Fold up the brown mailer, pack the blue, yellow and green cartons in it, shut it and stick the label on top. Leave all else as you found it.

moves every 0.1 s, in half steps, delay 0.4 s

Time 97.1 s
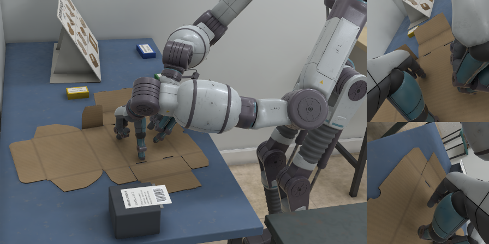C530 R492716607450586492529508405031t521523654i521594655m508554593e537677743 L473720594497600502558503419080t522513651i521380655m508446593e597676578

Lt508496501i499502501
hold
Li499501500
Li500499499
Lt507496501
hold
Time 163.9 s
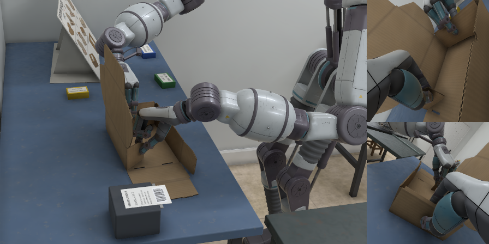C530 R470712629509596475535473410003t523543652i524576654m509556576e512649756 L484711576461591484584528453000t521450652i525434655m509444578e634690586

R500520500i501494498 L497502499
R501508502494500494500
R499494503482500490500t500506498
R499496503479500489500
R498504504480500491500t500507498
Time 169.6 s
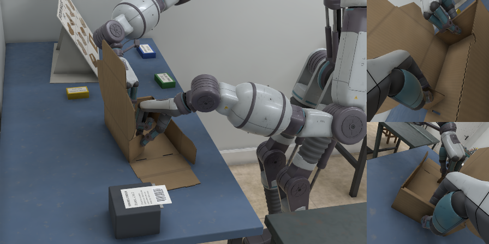C530 R468713639504599491541490409000t522545652i524571653m509556578e508642759 L484711587462591482586528457000t521450652i525434655m509444578e635694595

Rt501505499i501495499
R503502498506500501500t500502500i500498500 L501506502
R503496498509500504500t500499500i500501500m500500501 L501510502
R504496495509500504500m500501500 L500512500
R501496494507500503500i500501499m500500499 L500514500
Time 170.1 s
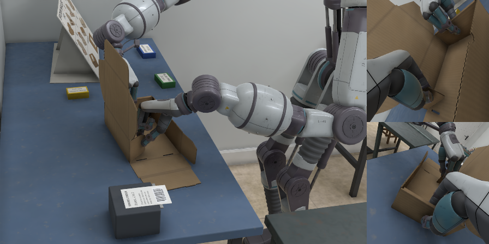C530 R468713639504599491541490409000t522545652i524571653m509556578e508642759 L484712587462591482586528457000t521450652i525434655m509444578e635694595

R501498494506500501500t500500499i500501500
R500494496506500501500t500498499i499503500
R499472498503506501500t500493500i499507501m500499503
R500446496500514500500t500488501i498512501m500499505
R505434481500522500500t500485501i498514501m500499510e487468517
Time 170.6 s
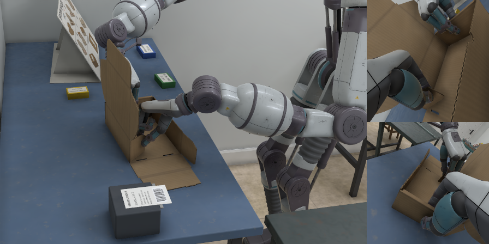C530 R468713639501600497541496409001t522542653i525572653m509556578e506640758 L484712587461590481586528457000t521450652i525434655m509444578e636694595

R511438458503526501500t500488500i498513500m500499506
R519464432503528501500t500493500m500500503
R525498412500528500500m500500503
R519542432500528500500i500502500m500500506
R508580464500528500500e512534478
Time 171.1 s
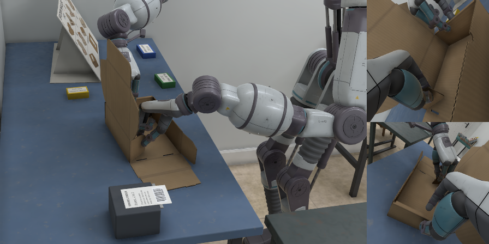C530 R469703637500600499532499405019t522530653i523584655m509554583e504635761 L484712587461590481586528458000t521450652i525434655m509444578e636694595

R503598489500526500500e519540493
R499594498499524503500e522542498
R498578501499520503500e521536499
R500558500498514501500
R499534503m500500501
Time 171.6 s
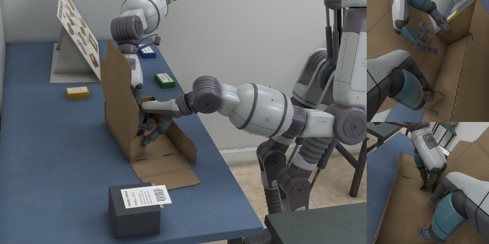C530 R474706620501600501506500400030t521523653i522593654m509554592e504637752 L484712587461590482586528457000t521450652i525434655m509444578e636694595

R500534504503502501500
Rt501501501i499503501
hold
Rt502502501i499504501
Ri499505501 L497512499t512478491i505526488
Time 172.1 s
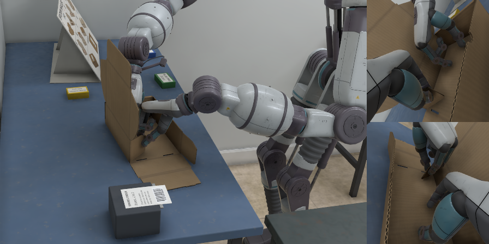C530 R474720619500600499491499400030t521522653i522591654m509554592e508643751 L485712587461590481586528457000t521450652i525434655m509444578e636694595

Rt502502500 L492506495501508497500t505492497i502510496
Rt502502500i499506501 L491500489497516495500t500501500i500499500
Rt503502500 L495496484491524494500
Ri499506501 L501496483487530494500t500501500e492468434
Ri499507501 L506496482487534494500i500500499e492464434
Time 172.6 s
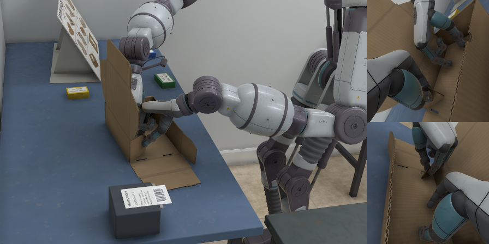C530 R474720619500600500490500400030t520522653i522591654m509554593e507643750 L485712587461590482586528457000t520450652i525434655m509444578e636694595

Rt503503500 L509498485489534493500t500502500i500498500e492464437
L507496484489534493500t500506500i499492500m500500502e487462440
Ri498508501 L507492484489532493500t500511500i498489500m500504505e485464446
L508472490499512498500t500512501i498488500m500500507e501482471
Ri498509501 L514454500509488504500t501512501i499489500m500502507e522502501
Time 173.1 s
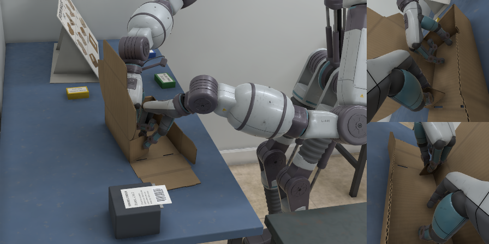C530 R474720619500600499491499400030t521522653i522591654m509554593e507643751 L486711584461590482573518434000t521453653i525432655m509444578e634687581

Rt504503500 L524446504516476507500t501511500i499490500m500499509e538516519
Rt504503501 L533446503519470507500t501511500i499490500
Ri498510501 L548464501520470509500i499493500
L558476499520470509500t500504500i499496500m500500502
L567486498520468509500e587528561
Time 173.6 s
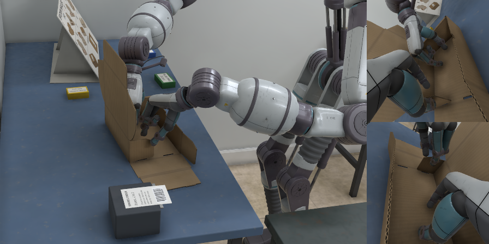C530 R474720619500600499491499400030t521522653i522591654m509554593e507643751 L490703583460590484567517428016t521468653i523416655m509447587e635682571

L570488499518468510500e590528574
Ri498510501 L573496500517470508500e591524583
Rt504502500i497511501 L568504500517470508500
L548542498513478506500
Ri497511500 L524584497507490503500
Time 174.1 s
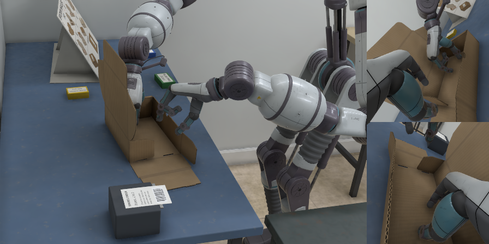C530 R474719620500600500491500400029t521523654i522592655m509554593e507643751 L506694584456589489582534454030t521477653i522407655m509446593e653688582

L505594497e529502532
L494582494501500497500e509502515
R499536503t504501499 L471550483498510489500e470496460
L447522472496522482500
L434508473495528477500
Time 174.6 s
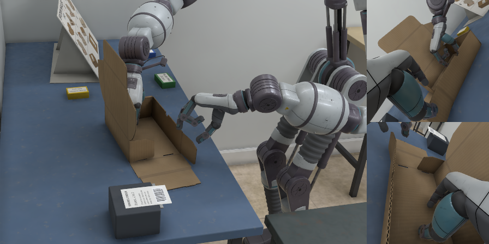C530 R474719620500600499491499400029t521524654i521593655m509554593e507643751 L520704585453588491586543474030t521477653i522407655m509446593e674692601

Rt504500500 L433508483497528476500
L434510501500530477500
L435510517501530478500e392480447
Rt503501501 L440508532502530477500t499499500e393484467
L447506544503530479500
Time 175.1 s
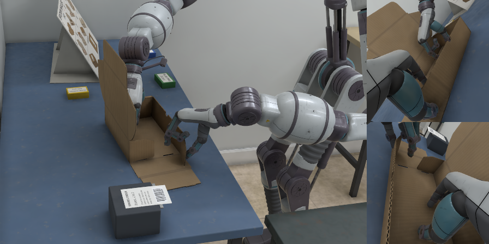C530 R474720620499600499491499400030t522523652i522593654m509554593e508644752 L509713581464593494586531459030t522478653i522407655m509446593e663689588

L461506555505530481500
Rt503501501 L475508562505532481500t500497500
L492506566506532480500
L507504564509530480500
L520506556510530482500
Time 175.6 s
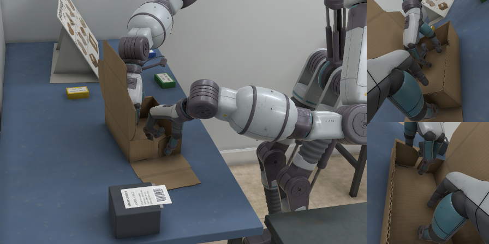C530 R474720620500600499491499400030t522523653i522593654m509554593e507643751 L495714589482598503575515436032t521479653i522407655m509446593e635684574

L526506545511530484500t501498500
Rt503500501 L517504524507520489500
hold
L489490490498492501500t504498500
Rt502500500 L477470479497484507500
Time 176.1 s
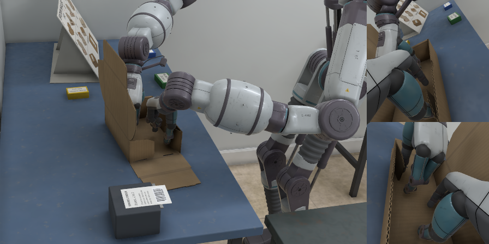C530 R474720620500600500491500400030t522524653i522593655m509554593e507643751 L498715607501599511555509417030t521477653i522407655m509446593e619681573

L477450479496478505500t504499500
L484438486496474498500e501498497
Rt502499500 L489432483497468495500t502500500
Ri498509501 L495436470497464495500t501501500
L510462444494462494500t500501500
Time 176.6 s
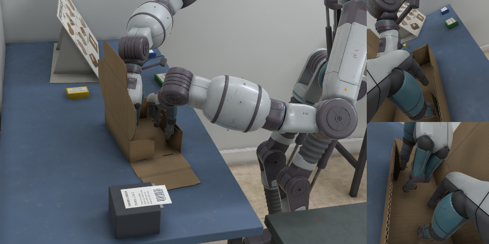C530 R474720620500600500491500400030t522524654i521593655m509554593e507643751 L497711606501599511556509418028t521476653i522407655m509446593e617680572

L523492420496462493500t498501500
L528508405496464493500t498501500
L529510402496464493500
L529510402494462494500e552494485
Rt501499500i498509500 L529512402494462494500e549496488
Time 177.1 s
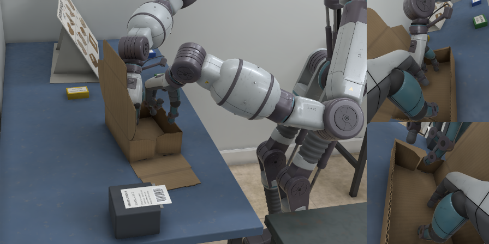C530 R474720620500600499491499400030t522523653i521593655m509554593e507643751 L498695597503600508579502439029t523476653i522407655m509446593e620678569

L530512404494464494500e544494487
L530512404494464494500
L528516408496464493500
L525524414495464491500
L520536426493462493500
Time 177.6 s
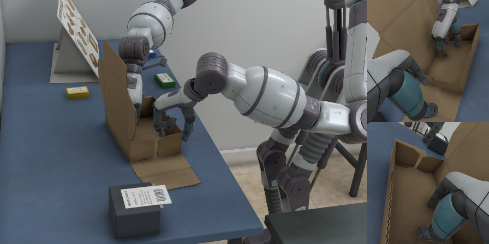C530 R474720620500600499491499400030t522523653i521593655m509554593e508643751 L507697571506600506596496471030t522477653i522407655m509446593e634676564

L516550443494462494500
L511566460494464494500
L504578476493466493500e505530539
Rt501499501 L499572487494472494500
L498560497495480496500
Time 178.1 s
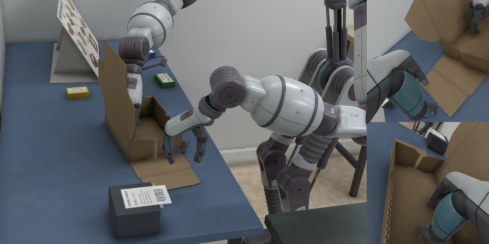C530 R474720620500600499491499400030t522523653i522593655m509554593e507643751 L515703548510599505599490506030t522477653i522407655m509446593e643675561

L497538499496490498500
Rt501499501
L498512501499500498500
hold
Ri498508501 L496512500i500498500
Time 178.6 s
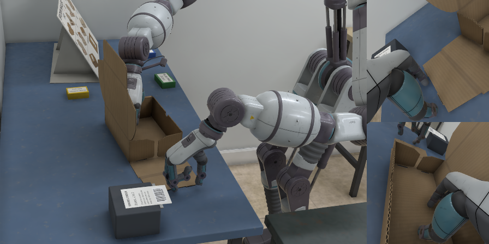C530 R474720620500600499491499400030t522523653i521593655m509554593e507643751 L517719543513599505594486532029t522477653i522408655m509446593e645681569

R499542503 L493512507
R501546502 L490512514
R503548501 L485510518
R503548498 L485510518
Rt501500500 L488506512
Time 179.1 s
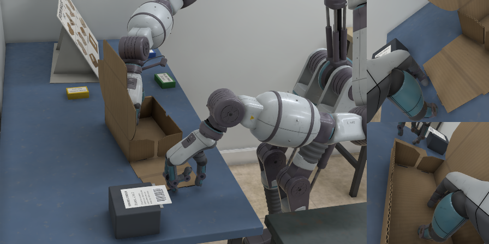C530 R474719620500600500490500400030t522523654i521593655m509554593e507643751 L517719543512599503594487533029t522477653i522408654m509446593e645681570

L490500511503502498500i500497501
Ri498512501 L490496511
Rt501503500i498513501 L487490510
Rt500504500i497514501 L487482510509504504500i500499500
Rt500505499i497515500 L487478510516504507500
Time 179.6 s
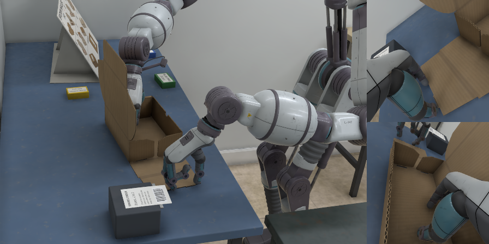C530 R474720619499600500490500401032t521520654i522590655m509554593e507643750 L516719546513599503593487534030t522477653i522407654m509446593e644682571

L487476513525504510500
Rt500506499i497516500 L486474516534504514500
L484474524537506515500
Rt500504500i498511501 L482478532537506515500i500497500
Rt501505500i500500501m500500499 L480484536536504513500
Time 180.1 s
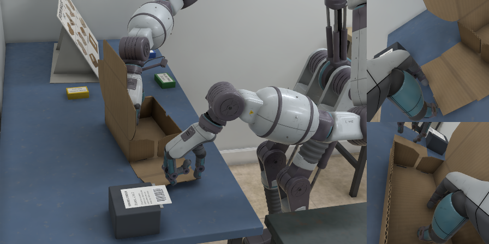C530 R474720619499600499490499401032t521520653i522590654m509554593e507644750 L516714546510599510593487534030t522477653i521408655m509446593e643682571

Rt501509500i501494500m500500496 L478494537533506512500i500497500
Rt501512499i501491499 L479504539525514518500
Rt501512499i501493499m500500496 L481512538514522522500i500496500
R503546508t501511499i501495500m500500496 L483514529499524522500i500498500
R502546511t500509499i500497500m500500496 L487518520492522517500
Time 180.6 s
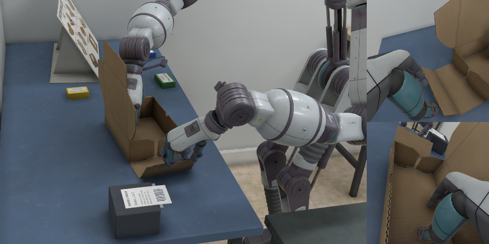C530 R474720619499600499490499401032t521520653i522591654m509554592e508644750 L513704553496592539595491530029t522477653i522408654m509446593e643683573

R503546512t500506500i500499501m500500496 L499506494490510506500i500499501
R501546513t500503500i500500501m500500496 L512488462493496497500i500500501e508492486
Ri500501500m500501498 L520488445494488494500e514490484
Ri500501500m500500501 L521498442491486494500i500501500e518490487
R502546511t500500501m500500503 L508494448493484485500i501502500
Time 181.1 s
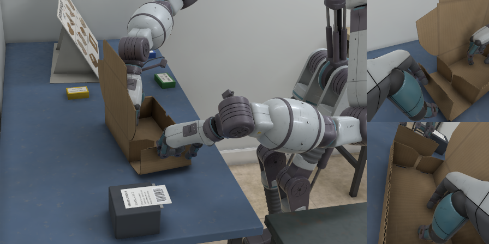C530 R474720618499600499490499401028t522524652i522589654m509554585e507644750 L510706560488589543599507513031t522477653i521405654m509446593e644686578

Ri500501501m500500504 L490484457499484479500
Rm500500504 L484488474501490483500i500501500
L491500489
Rm500500502
Rt500499500m500500502
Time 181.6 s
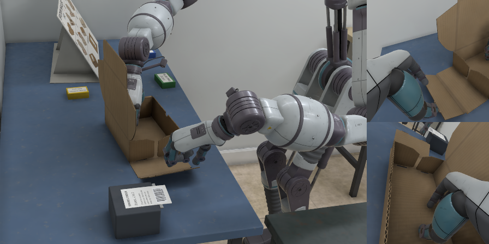C530 R474720619499600499490499400027t522526652i522591654m509554585e508644750 L514702547491593537597500524031t522477653i522406655m509446593e646684574

hold
hold
Rm500500501 L494504499
L491506496
L491506496
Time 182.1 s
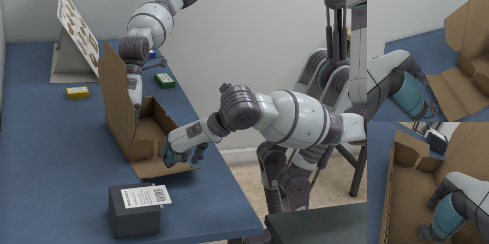C530 R474720619499600499490499400027t522525652i522590654m509554590e508643750 L514701544495593537596495527030t522477653i522406655m509446593e642681570

hold
hold
L497526495
L499548491
L501558490
L498556489
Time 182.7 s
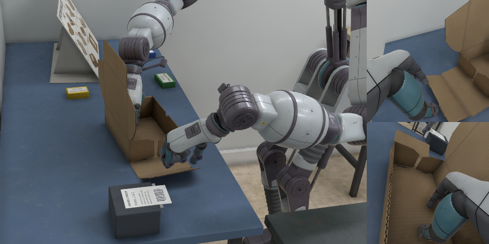C530 R474720619499600499490499400027t522525652i522590654m509554590e508644751 L513701544495593537596495527030t522477653i522406655m509446593e642681570

L498558489
L495554496
L483534529503498501500
L469514564507498500500
L468506567507502503500e484522536
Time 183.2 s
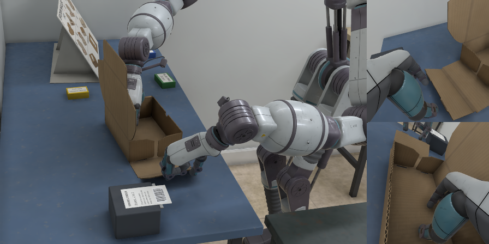C530 R474720619499600499490499400027t522525652i522590654m509554590e508644751 L513711543495593537596494527030t522477653i522406655m509446593e643682572

L474510549503502505500i500501499
L486510530500494507500
L492502517497488511500
L496492512493490516500
L497486514489496521500
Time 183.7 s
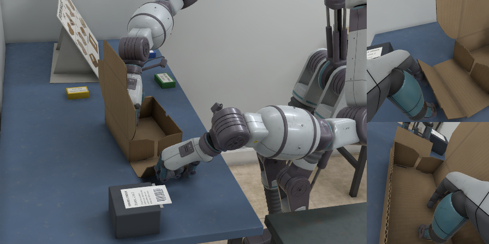C530 R474720619499600499490499400027t522525652i522590654m509554590e508644751 L509718552494591541596495527030t521477653i521406655m509446593e641686579

L497486514488498526500
L496488517489498528500
L495488519487496529500i500500501
L493486523487494532500
L490482530488494526500
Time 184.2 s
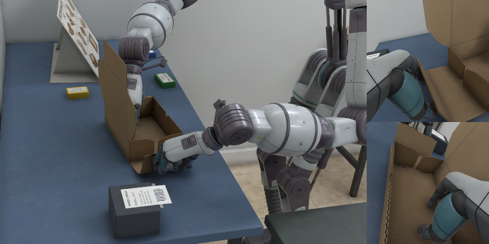C530 R474720619500600499490499400027t522525652i522590654m509554590e508644751 L507716558479591535594509533030t521477653i522407654m509446593e646691588

L484478536489500516500
L475478536489514509500
L470480535490530504500
L471484532491538501500e486474424
L473486528493538500500i500502499
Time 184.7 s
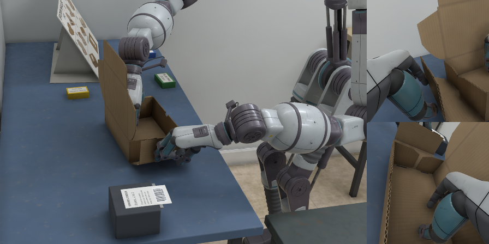C530 R474720619499600499490499400027t522525652i522590654m509554590e508644751 L505711563454586523586537535030t521477653i521406655m509446593e655696601

L473488528494538501500
L475490527492538503500
L480496524492538503500
L480498522492538503500
L481504519493536500500i500499501
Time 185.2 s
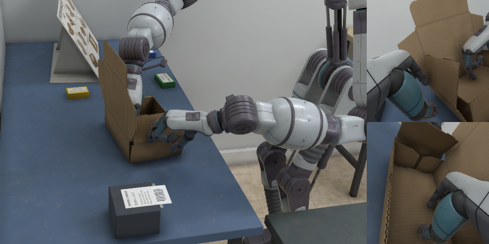C530 R474720619499600499490499400027t522525652i522590654m509554590e508644751 L499704572455586525589544509030t521477653i522407655m509446593e653691590

L482506516493536500500
L485506514492538503500i500499500e452484476
L487508510491538501500e451484478
L488508507491536501500
L490508506491536501500
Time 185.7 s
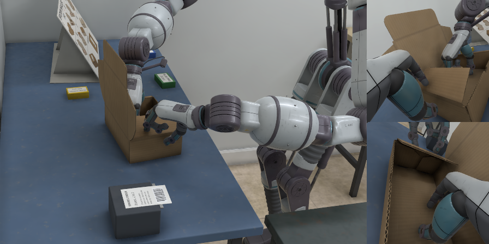C530 R474720619499600499490499401027t522525652i522590654m509554590e508644751 L495701579463587531585546475030t521477653i522408654m509446593e645684575

L491508505493536500500
L491510505493536500500
L491510505490536499500
L490510504490536499500
L492508503491536501500i500501501
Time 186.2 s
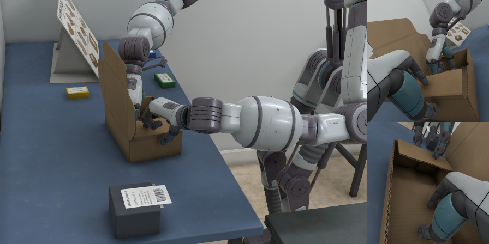C530 R474720619499600499490499400027t522525652i522590654m509554590e508644751 L493702583471589535570544444030t521477653i521406654m509446593e632680568

L494510501491534501500
L496508500494522499500i500502500
hold
hold
hold
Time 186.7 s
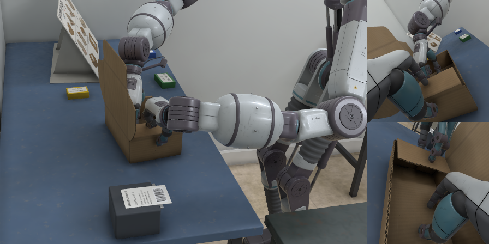C530 R474720619499600499490499400027t522525652i522590654m509554590e508644751 L493703585482592535545540420030t521477653i521406655m509446593e619674564

L497504502i500502500
L497504507
hold
hold
hold
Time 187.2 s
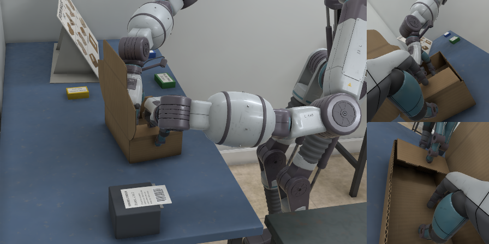C530 R474720619499600499490499400027t522525652i522590654m509554590e508644751 L493703585485593534538538415030t521477653i521407655m509446593e614672563

L494514501484500493500i501505500
L492522503471500487500i501506500
L492522503468500487500i501506500
L494524499471500487500t500497500i500503500
L494522499477500489500t500493499i500504499m500500497
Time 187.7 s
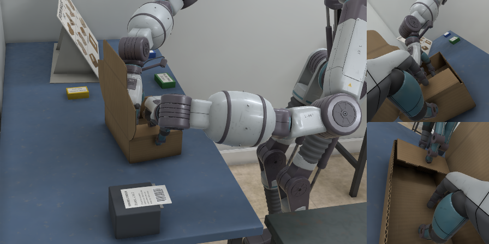C530 R474720619499600499490499400027t522525652i522590654m509554590e508644751 L493703586486593533538536415030t521477653i522407655m509446593e615672563

L496520498482500490500m500500496
L496514498490500495500t500494499i500505499m500501496
L496510498m500500496
Li500504500
Lt500496500m500499497
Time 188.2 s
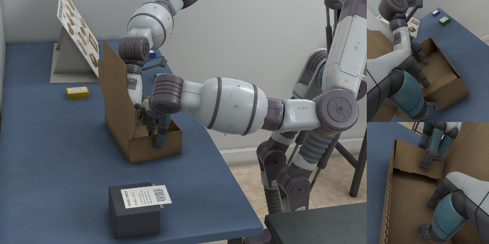C530 R474720619499600499490499400027t522525652i522590654m509554590e508644751 L493708586497600508540508409022t521473653i522414654m509446591e611668560

Lt501494499i501505499m500499497
L496506498499500498500t501492499i501507498m500499497
L496510498t501492499i501507499m500500497
L497512495t501492499i501507499m500500497
L499510491508500502500t501492499i501506499m500500497
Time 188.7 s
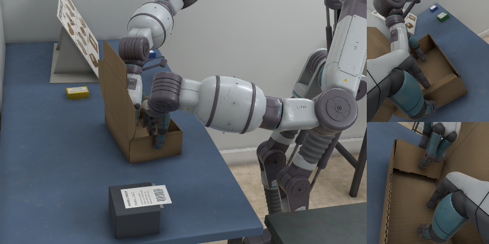C530 R474720619499600499490499400027t522525652i522590654m509554590e508644751 L493709585498600505540505409018t521470653i523417654m509446586e611668560

L500508488519500507500t501491499i501506499m500499497
L502510487528500511500t500492499i501506499
L502510485533500515500t500493499i501507499
L502512485536500516500t500493499i501507499
L502514485532500513500i501508498
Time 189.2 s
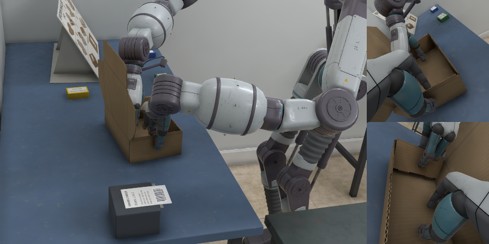C530 R474720619499600499490499400027t522525652i522590654m509554590e508644751 L493710584497600508540509409011t522465652i524422654m509445581e611668560

L500520488524500509500i501510497
L497524492515500505500t501496499i502512497
L497526495i502511497
L498528497496500498500
L497528499485500491500t500495499
